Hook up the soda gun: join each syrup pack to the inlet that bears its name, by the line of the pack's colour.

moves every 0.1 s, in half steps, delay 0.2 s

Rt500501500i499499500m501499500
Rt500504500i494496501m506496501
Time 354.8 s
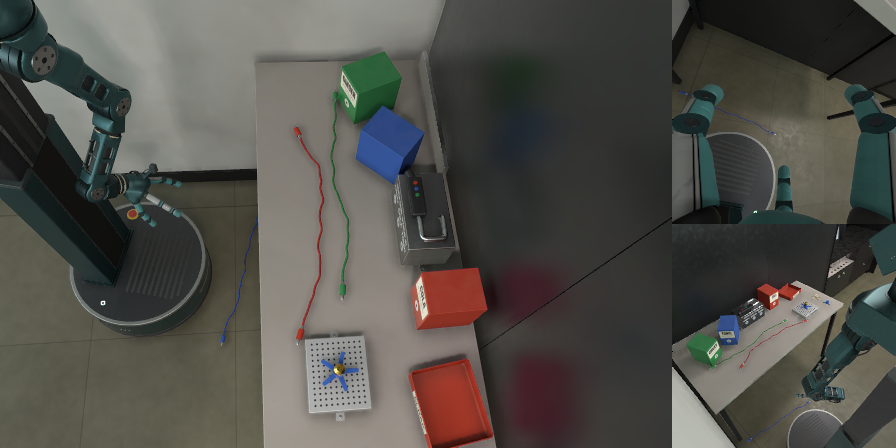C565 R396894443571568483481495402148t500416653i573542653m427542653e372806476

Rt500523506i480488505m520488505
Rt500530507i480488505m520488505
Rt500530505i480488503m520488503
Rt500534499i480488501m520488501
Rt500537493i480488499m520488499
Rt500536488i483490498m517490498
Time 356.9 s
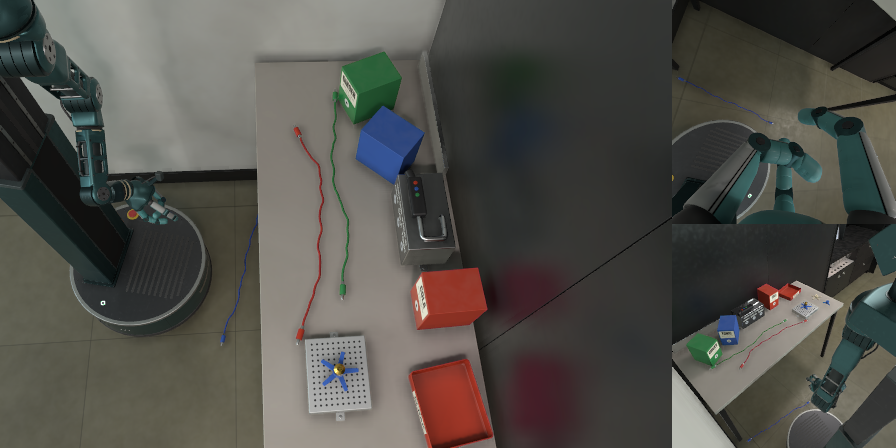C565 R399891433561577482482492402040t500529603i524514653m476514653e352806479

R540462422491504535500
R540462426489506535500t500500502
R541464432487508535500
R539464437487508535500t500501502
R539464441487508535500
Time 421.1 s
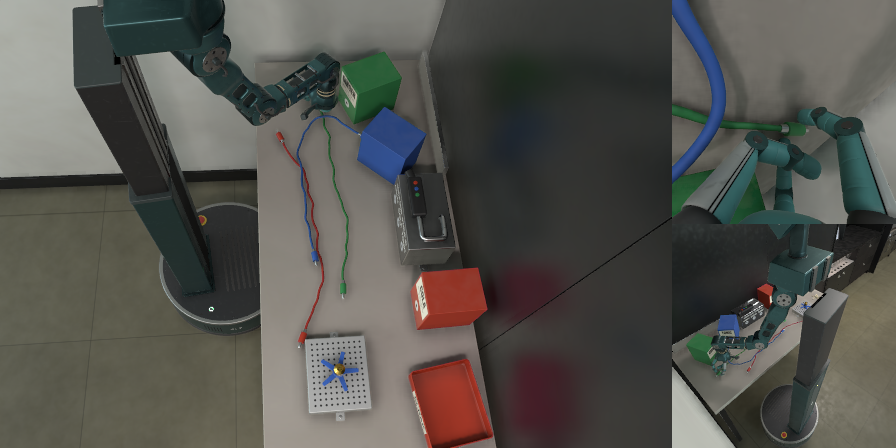C565 R509877537482585549471448580037t500529606i522513653m478513653e467807478

Ri483490489m517490489
hold
hold
hold
hold
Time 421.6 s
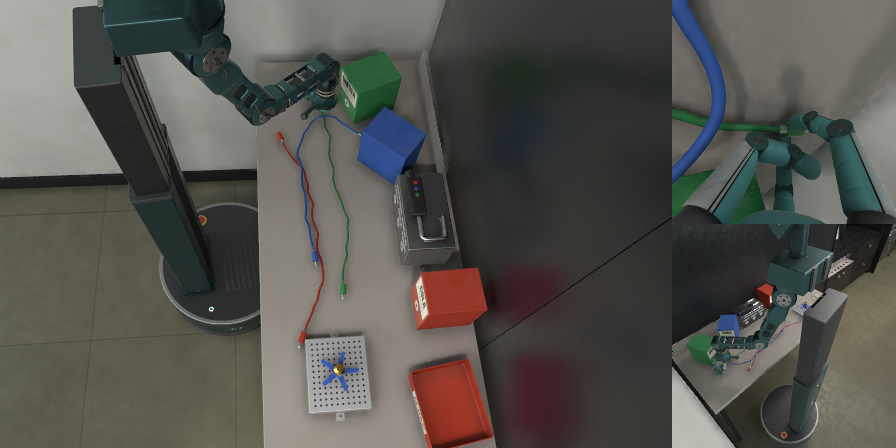C565 R509877537482585549471448580025t500529606i514508650m485508650e467807478

hold
R500494500
R500488500
R501478498500502500500
R499470498502506501500
R497468497501514502500
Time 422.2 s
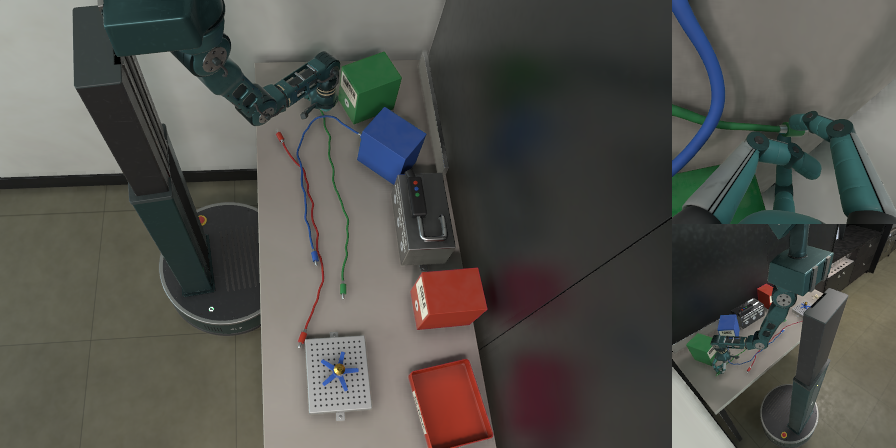C565 R509875537482586549471448580025t500529606i514508650m485508650e467807478

R497470495501522502500
R498480493499530502500
R498490493501534504500
R500496494501536504500
R500498492501538504500
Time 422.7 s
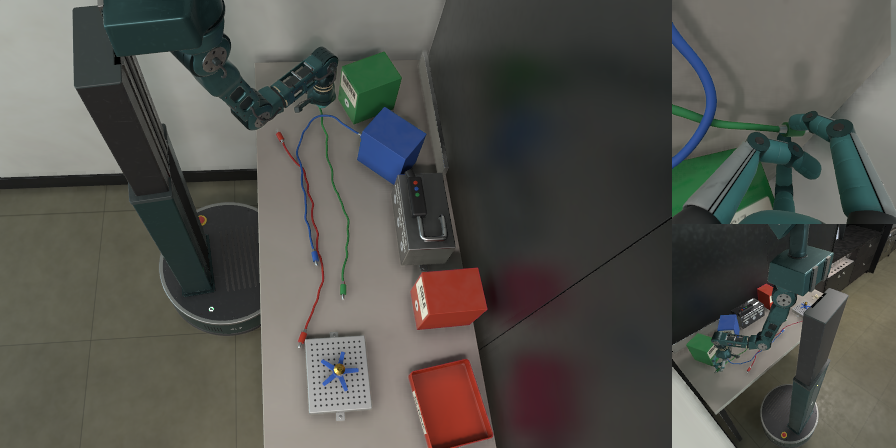C565 R509868535491585552487447584024t500529606i513508650m485508650e464808475

R500500494501540504500
R500498494501540504500
R500498494502538507500
R502500494503538505500
R502500494503540505500
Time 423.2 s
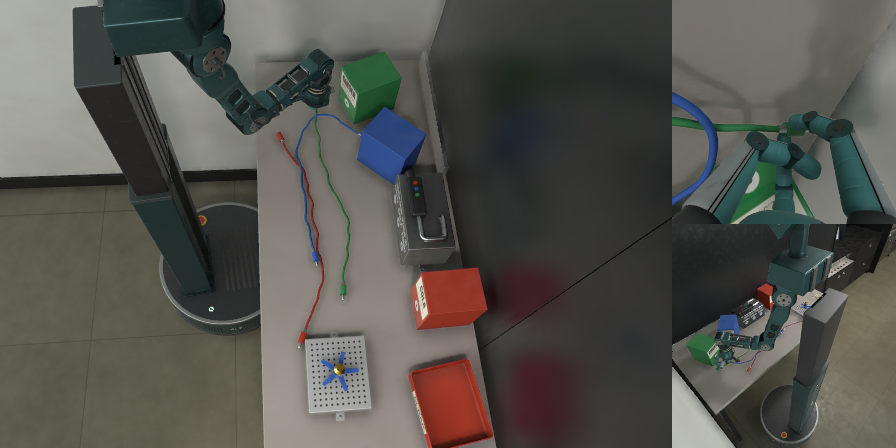C565 R509868534506584553519446582025t500529606i513508650m485508650e461809473

R502498494501540504500
R502498494501538504500
R502498494503538505500
R502498494503538505500
R502498494503540505500
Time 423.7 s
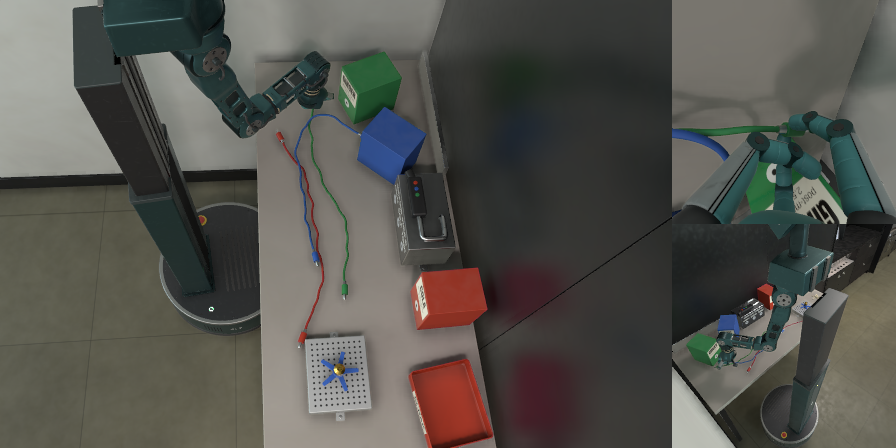C565 R510867532521584550549446569024t500529606i513508649m485509650e459810470

R502500494503538505500
R502500494503538505500
R502498494503538503500
R501498496503536503500
R501500496503530503500
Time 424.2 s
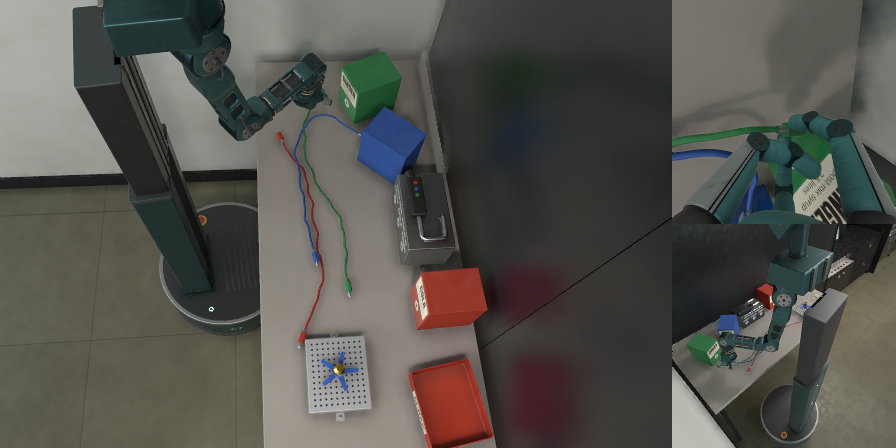C565 R511867530535584542572447545024t500529606i513508649m485509650e457811468

R501500496501524502500
R502498499501516502500
R502498501502508501500
R500500500500504500500
hold
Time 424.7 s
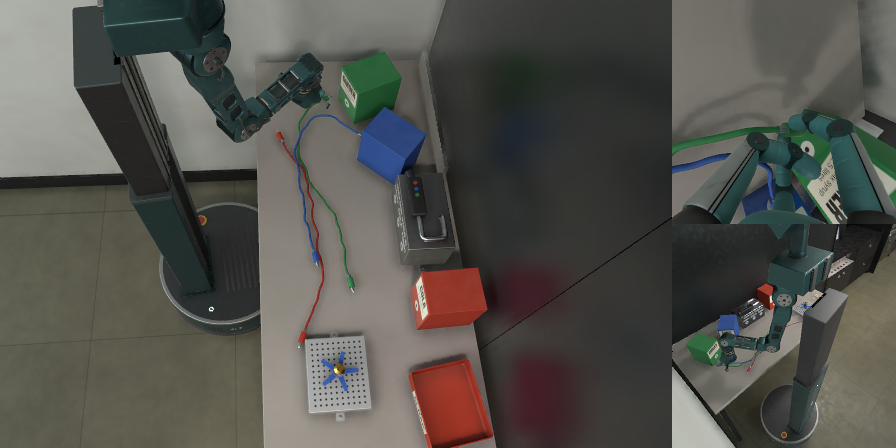C565 R512867529541584535581448527024t500529606i513508649m485509650e455811467

R500500500
hold
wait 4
R508500494
R516500488499502502500
R529498479499504504500
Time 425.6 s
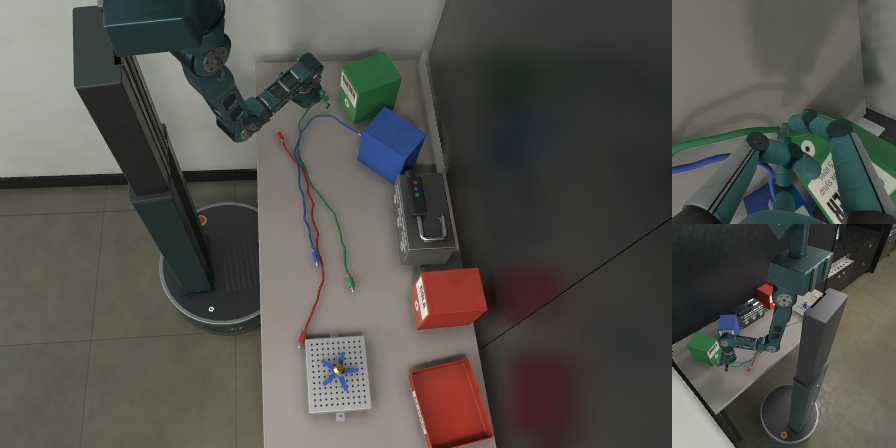C565 R512867529542584535581448527024t500529606i513508649m485509650e455811468

R536498475498504506500
R537500477496504505500
R531500484497504503500
R521500491
R511500497
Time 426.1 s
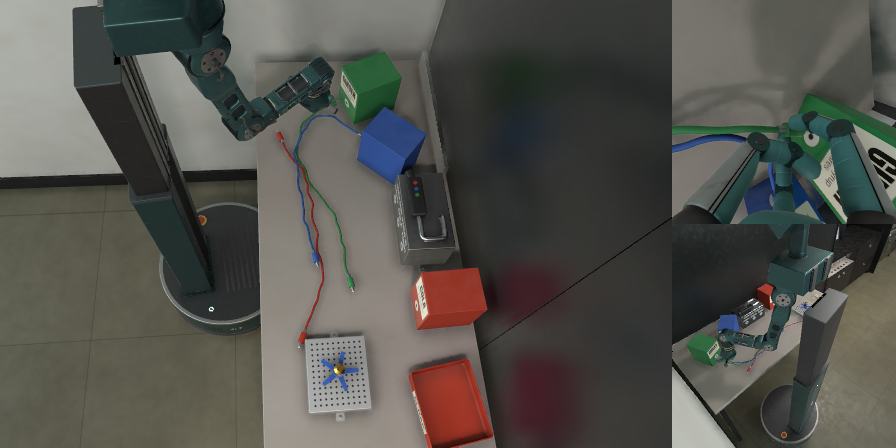C565 R519867524540586533584452525024t500529606i513508649m485509650e459811469

hold
hold
hold
hold
hold
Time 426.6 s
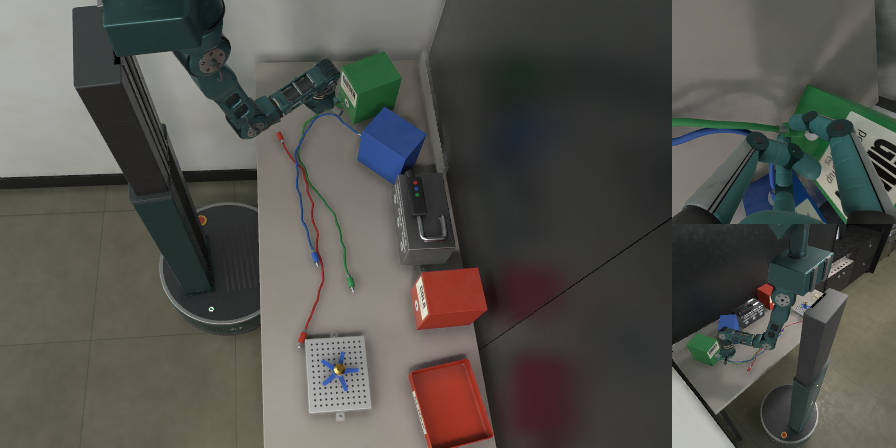C565 R522867523540586532584452524024t500529606i513508649m485509650e461810469

hold
R504498501499498502500
R508498502499496504500
R512498503
R515500506499498502500
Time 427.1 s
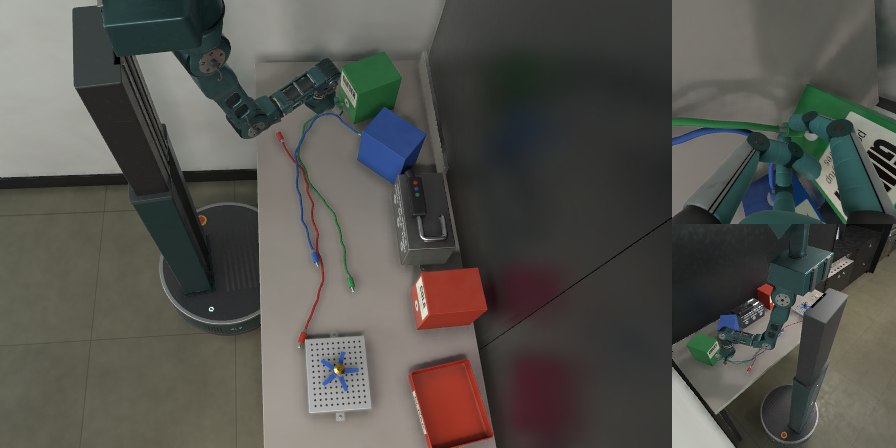C565 R522867523539586532584453525024t500529606i513508649m485509650e462810470

R516500509
R518500509
R520498510
R522498512
R523498513
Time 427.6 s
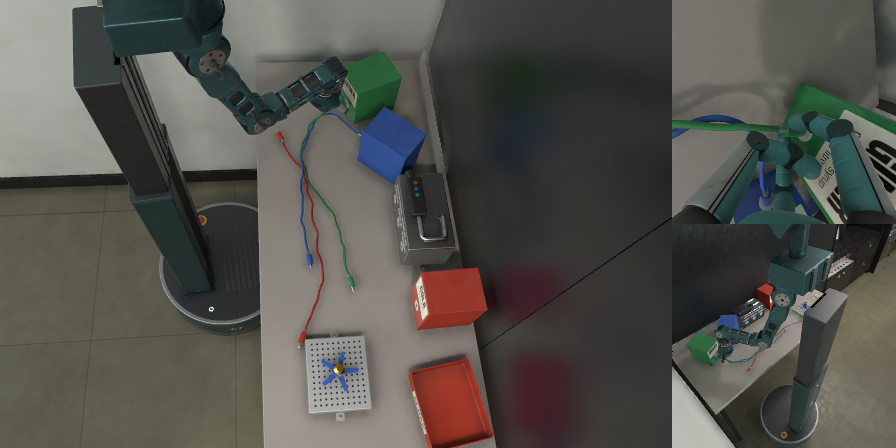C565 R526867525537587532585454527024t500529606i513508649m485509650e466808472

R522498512
hold
R512498508
hold
hold
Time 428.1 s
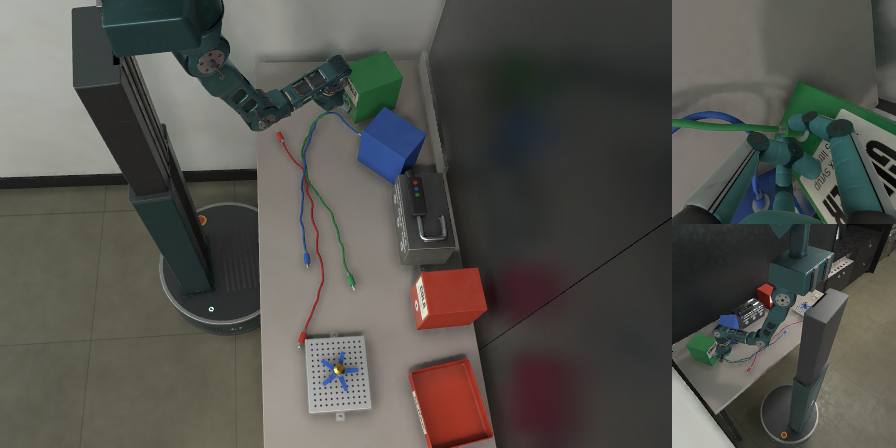C565 R528867526537587532585454527024t500529606i513507649m485509650e469807474

hold
hold
hold
hold
R500498500
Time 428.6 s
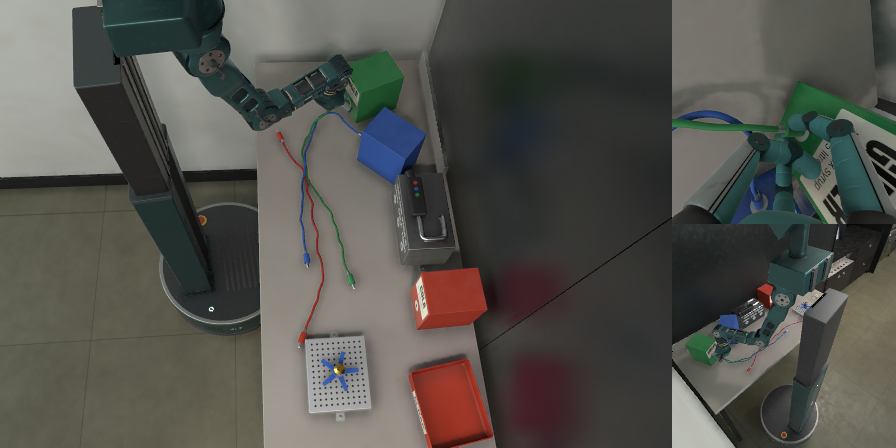C565 R529867527537587532585454527024t500529606i513508649m485509650e469807474

R495498496
hold
hold
hold
hold
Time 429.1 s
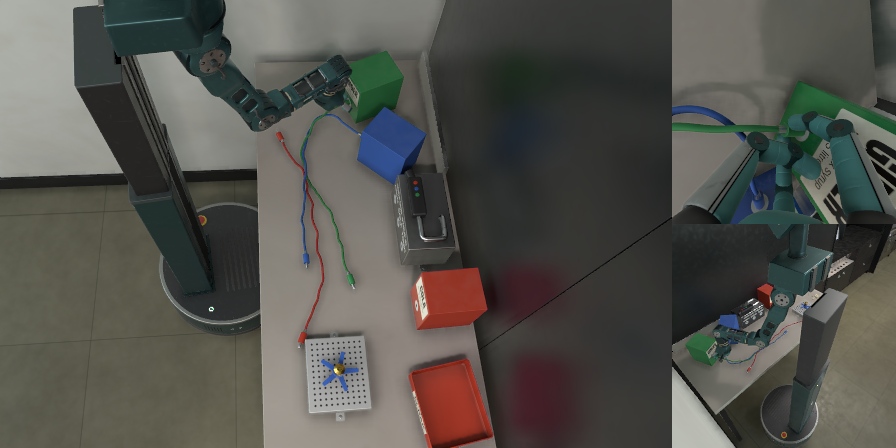C565 R529867526537587532585454527024t500529606i513508649m485509650e468807474

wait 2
Ri498499497m502499497
Ri508505498m492505498
hold
Ri508505498m492505498
Ri509505502m493504501
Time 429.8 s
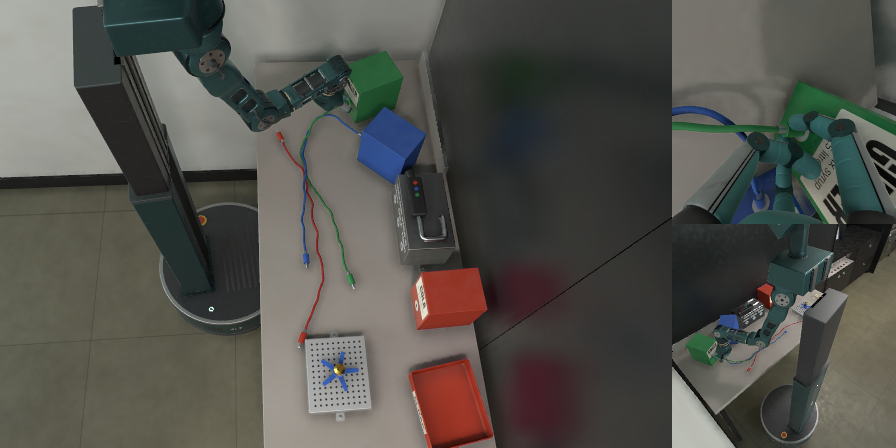C565 R528867526537587532585454527027t500529606i515508648m483510649e468807474

Ri505503504m497502503
Ri500500504m501500504
Ri499499503
hold
hold
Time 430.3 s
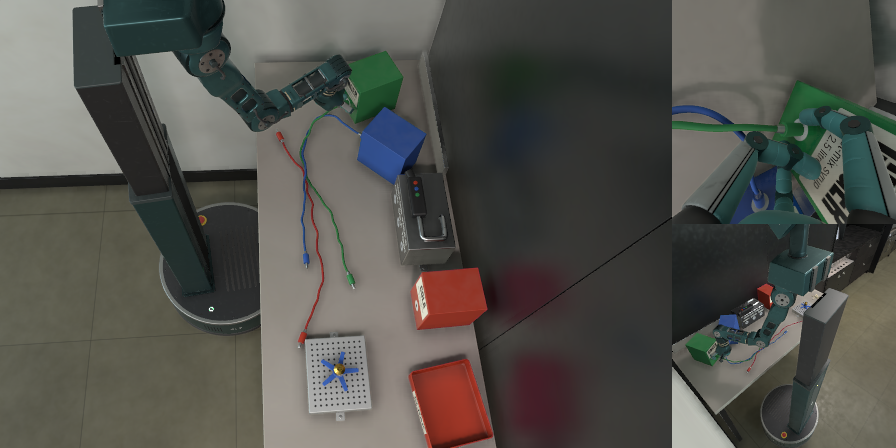C565 R528867526537587532585454527042t500529606i525515650m474515651e468807474

hold
R498496499
R495490496
R491482487500502500500i500500501
R490478476501506498500
R491478458501514498500
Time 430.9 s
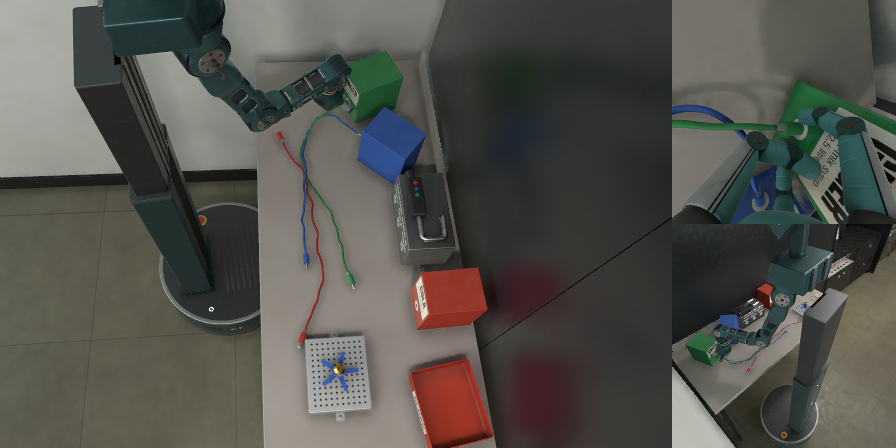C565 R528866526537587532585454527040t500529606i524514652m476514652e468808474

R492484440501520498500
R499494421501526498500
R503504405499534498500
R507510398499538498500
R508510396499538498500
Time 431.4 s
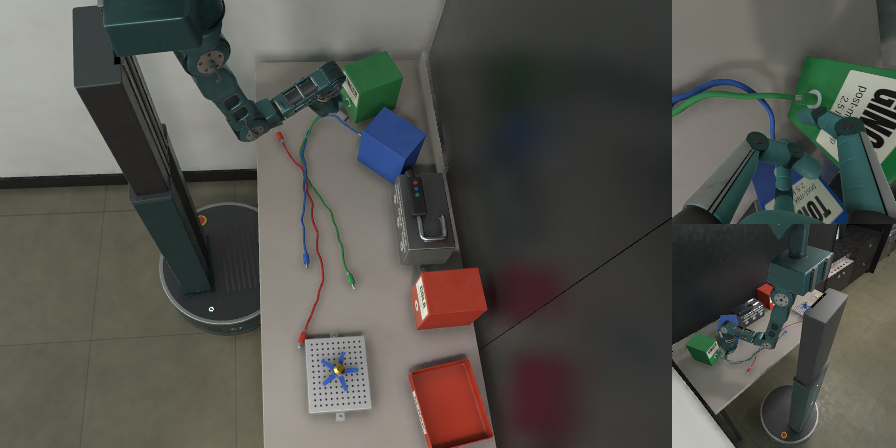C565 R526861513543586527587453514040t500529606i524514653m476514652e461811466

R508508394498538499500
R509508392498538501500
R511506393495536503500
R508506394495536503500
R508506394496536501500
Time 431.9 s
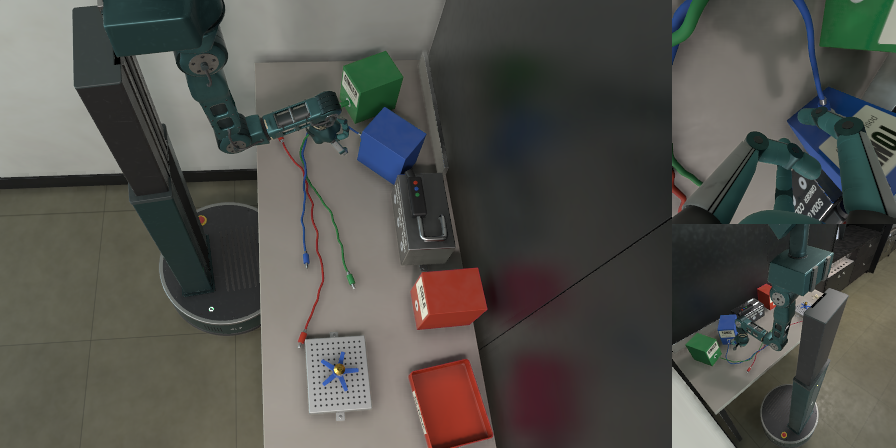C565 R528864485550586510586452484040t500529606i524514653m476514652e452812458

R508506394498538501500
R509504392497538503500
R508504394495536503500
R508504394495536503500
R509502392496538505500
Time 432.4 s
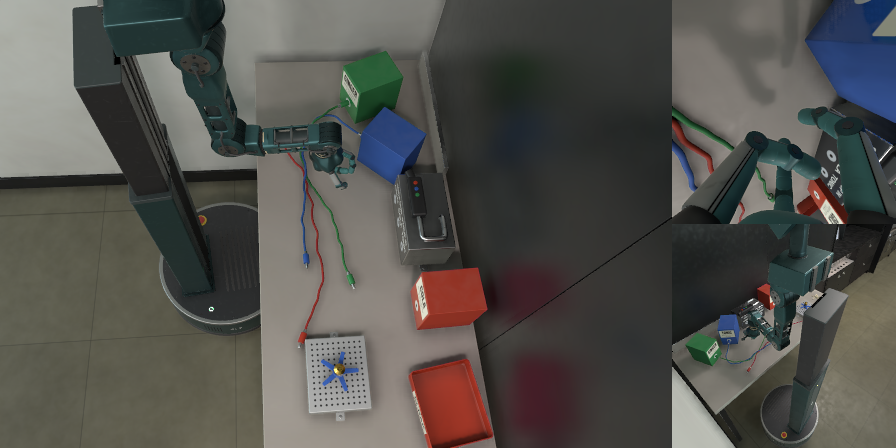C565 R530865456548587492578454458040t500529606i524514653m476514652e451813456

R509502392496538505500
R509500392496536505500
R508500394496536505500
R509498392498536506500
R508498394498534508500
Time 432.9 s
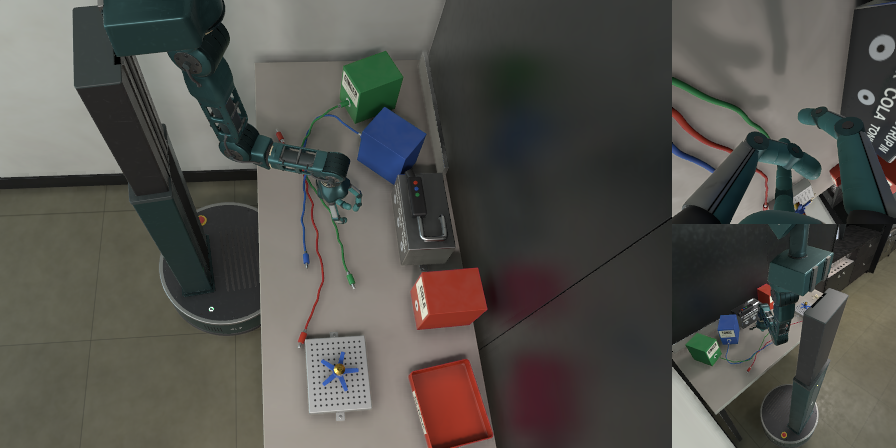C565 R532866427538589475562455435040t500529606i524514653m476514652e459811451

R508498396498534508500
R506498402498532508500
R506496410498530508500
R506496427498524506500
R503498445499518504500
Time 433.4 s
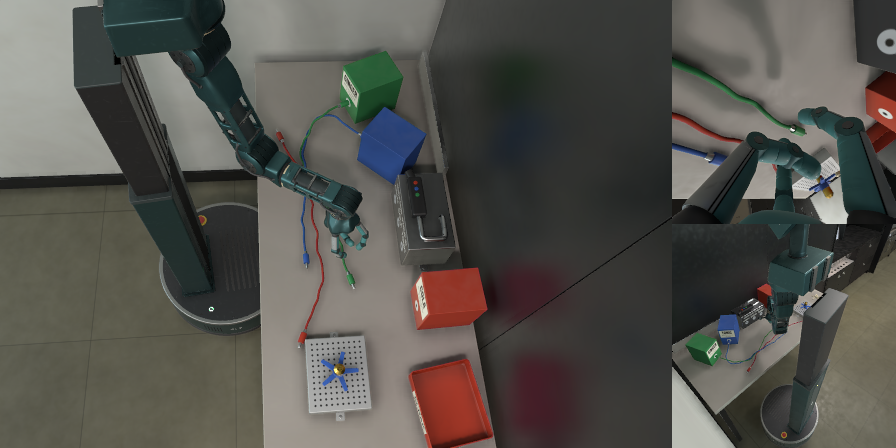C565 R534866399523591464542458420040t500529606i524514653m476514652e471807439

R501498465499512502500
R501498482499508502500
R502498494
R501500498
hold
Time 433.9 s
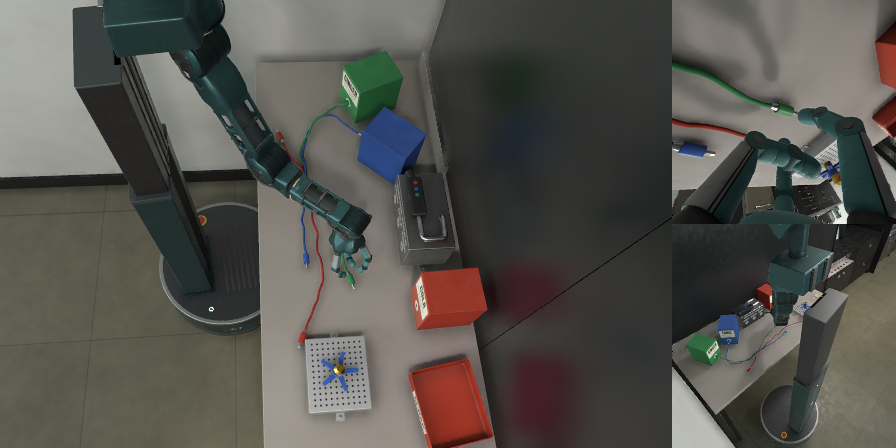C565 R534865385514591461530459414040t500529606i524514653m476514652e478802431

hold
hold
R500510500
R502520501498500499500
R502532501
R502540501
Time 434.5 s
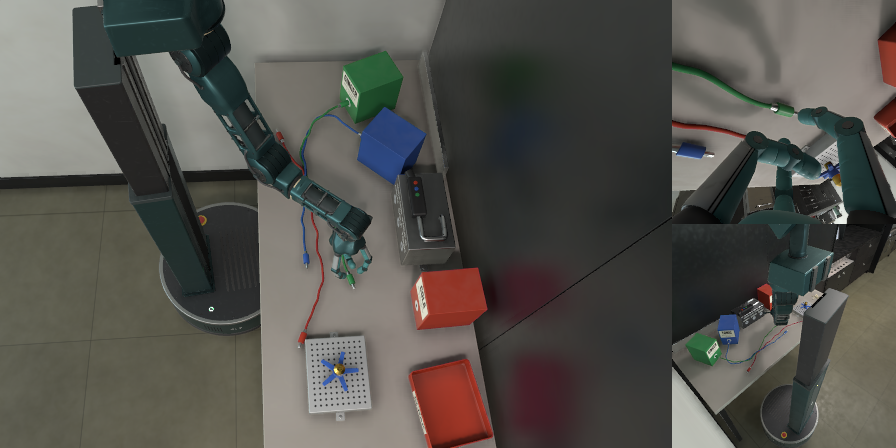C565 R534867385513591461530458414040t500529606i524514653m476514652e479801431

R502538501
R502530501
R500520500
R500512500
R500506500
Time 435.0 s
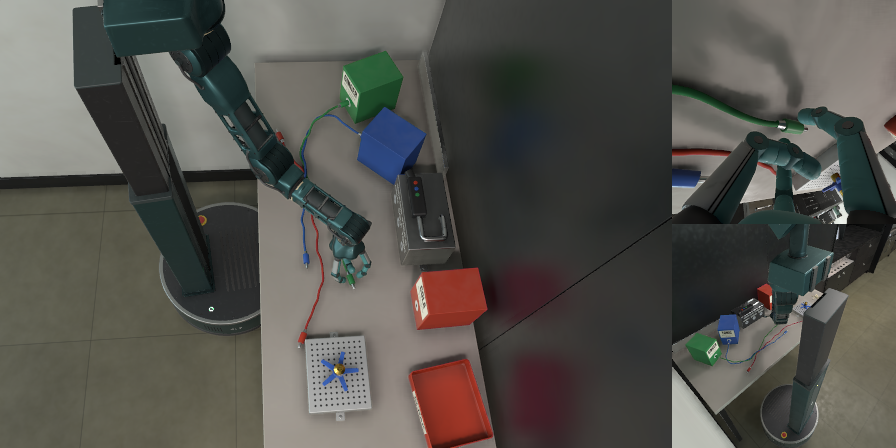C565 R535875385513591460530458414040t500529606i524514653m476514652e480800430

hold
hold
hold
Ri491495500m509495501
Ri485492495m514492495
R500500500498500499500i482490491m517490491
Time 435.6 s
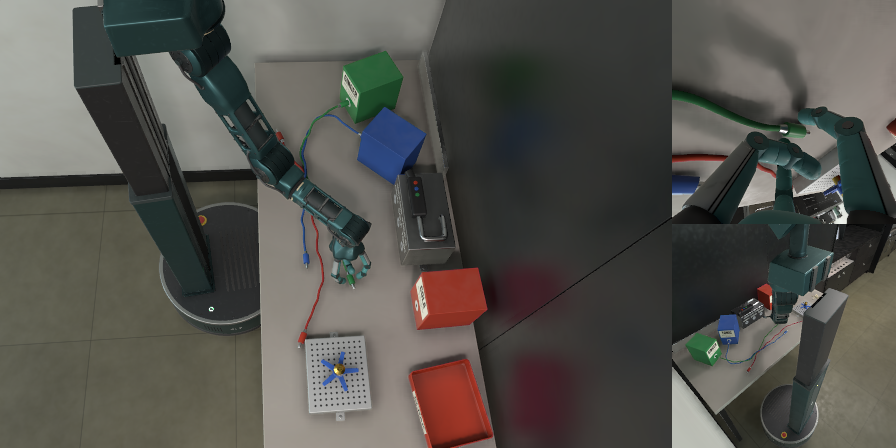C565 R535877385514591460530458414039t500529606i524514653m477514652e480800430

Ri483490490m517490490
Ri483490489m517490489
hold
hold
hold
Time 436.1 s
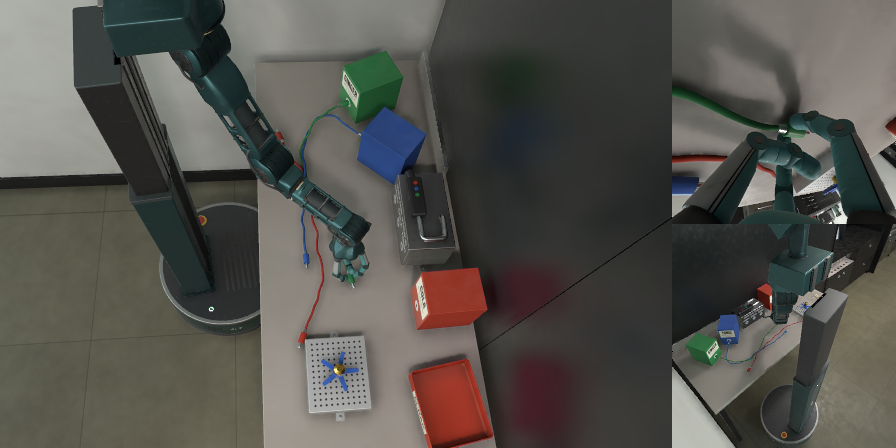C565 R535877385514590459530457415025t500529606i515508650m486508649e480800430

hold
R498494501
R499488502
R501480502500498500500
R502472507499494502500
R503468513497488503500
R507468521495484505500
R511474528492478506500
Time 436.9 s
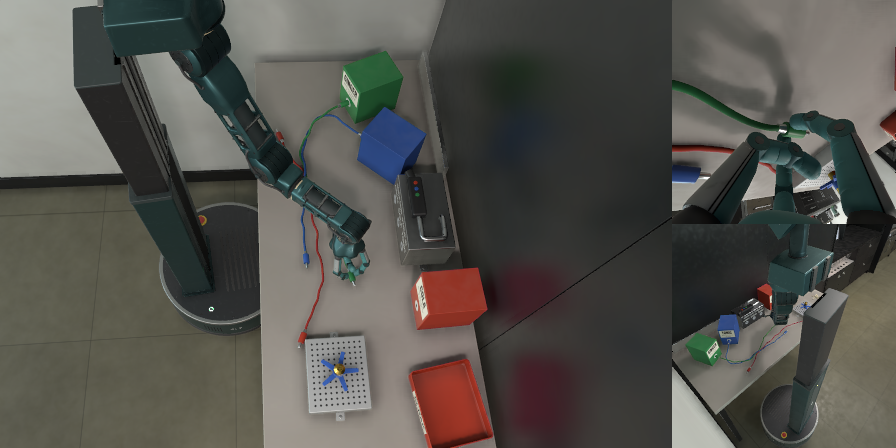C565 R535873386514590459532457415025t500529606i515508650m486508649e479801431

R511484536490472508500
R512490541490468508500
R514492541490466508500
R514494541489466509500
R514494541489466509500
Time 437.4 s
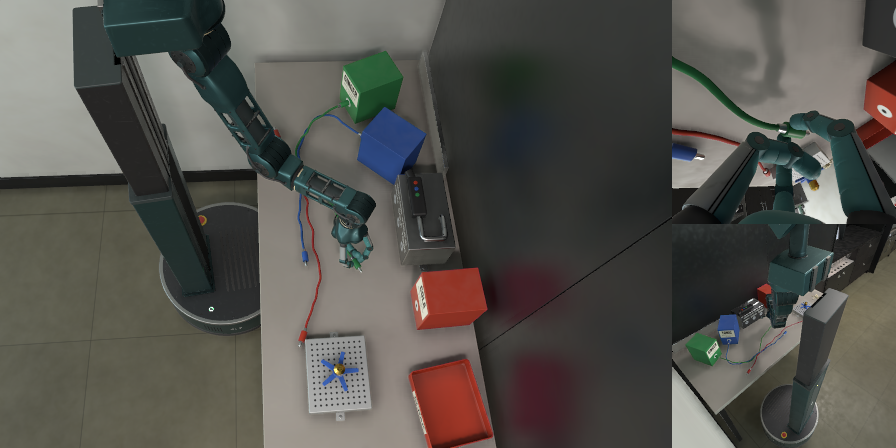C565 R538867393519588456551453428025t500529606i515508650m486508649e478803437

R516492542487466509500
R513494543487466509500
R513494543490466508500
R514492541490466508500
R514492541487466509500
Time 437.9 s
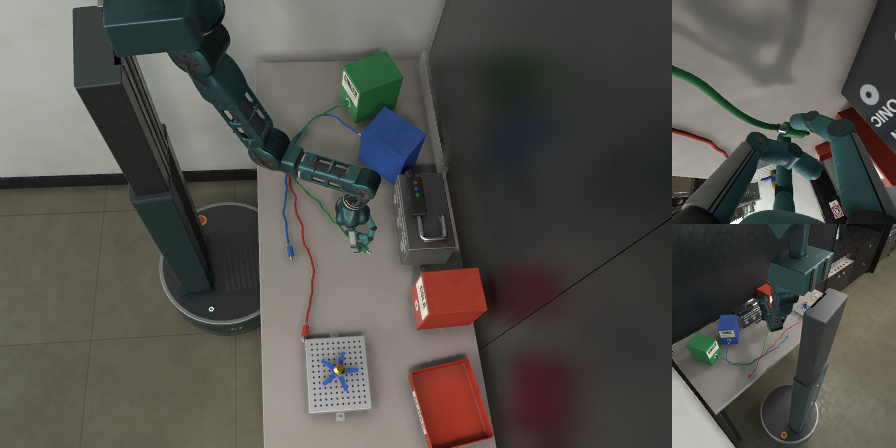C565 R542865404526585454574452453025t500529606i515508650m486508649e478805444

R514494541487466509500
R514494541487466509500
R514494541488468507500
R513492543488468507500
R513492543487466509500
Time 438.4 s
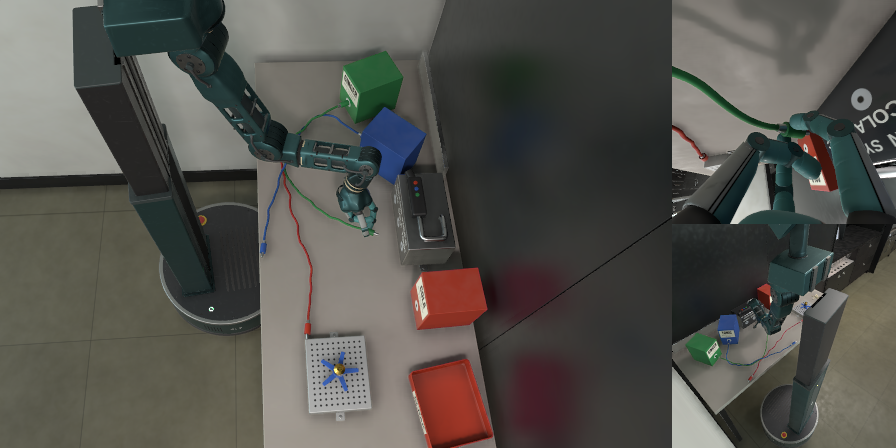C565 R546863415534582454588455484025t500529606i515508650m486508649e477806450

R512492541489468509500
R511492536489472509500
R510492532490476508500
R508492525492480506500
R503494518497486503500
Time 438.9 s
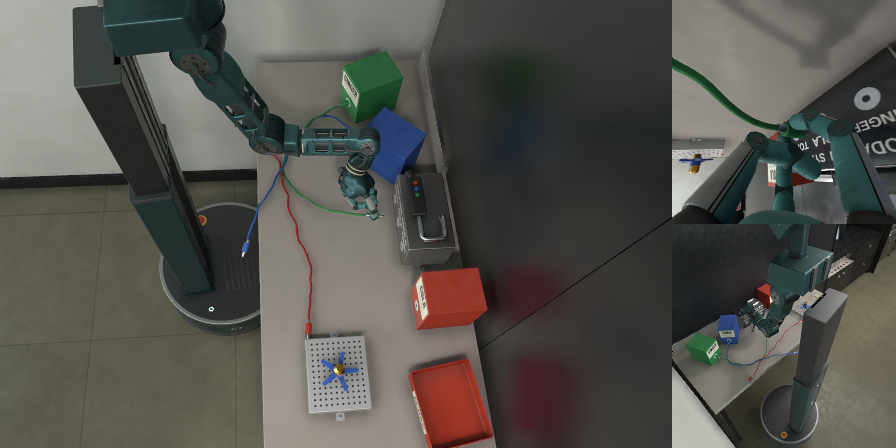C565 R549861426540580456591462515025t500529606i515508650m486508649e476807455

R501496511498492501500
hold
hold
hold
hold
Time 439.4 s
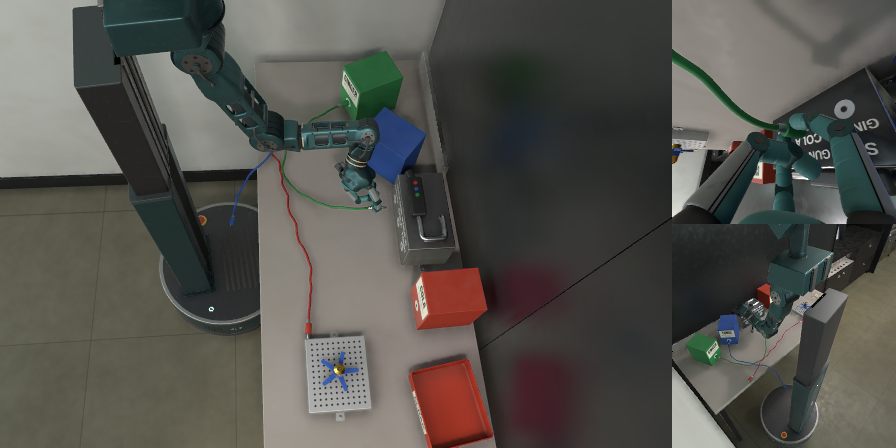C565 R550859430543580457590466527025t500529606i515508650m486508649e476807457

hold
hold
hold
hold
R502500501
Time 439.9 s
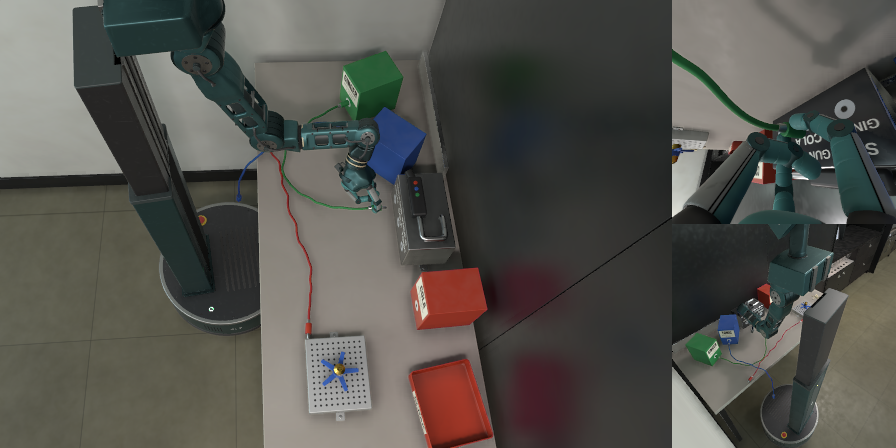C565 R550859430543579457590466527025t500529606i515508650m486508649e476807457

hold
hold
hold
R502506507504500501500
R508512517510500503500
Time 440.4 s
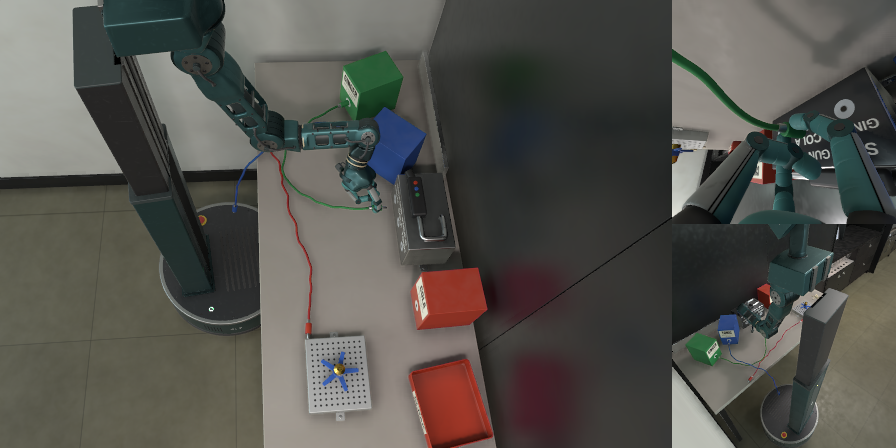C565 R551859430543579457590466527025t500529606i515508650m486508649e476807457

R516522531518498503500
R524528540522496502500
R523526537520498501500
R521520529515498500500
R514512518
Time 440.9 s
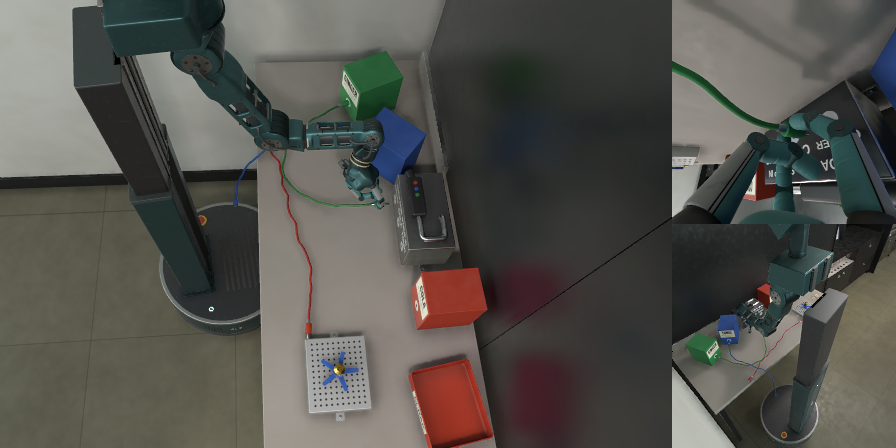C565 R554864436542584467590464524025t500529606i515508650m486508649e480805457

R508506508
R503500503
hold
R500500500
hold
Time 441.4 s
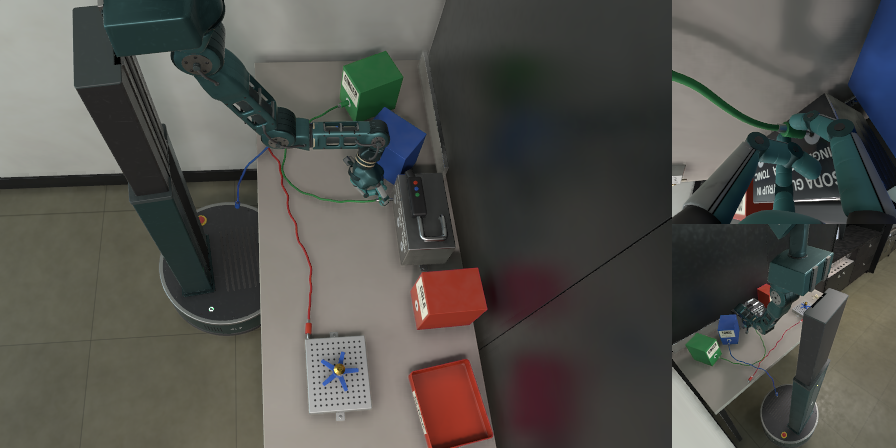C565 R557867441542586472590463522025t500529606i515508650m486508649e483803458

hold
hold
hold
hold
hold
